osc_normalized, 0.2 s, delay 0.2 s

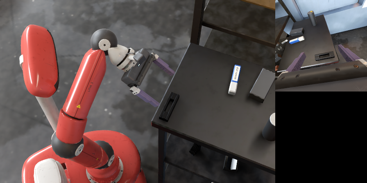R 304 -64 1013, 58 -58 -58, -71 -71 0, 110. Camera 66 -629 2023, 14 49 -86, 94 -34 -4

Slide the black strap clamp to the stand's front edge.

done
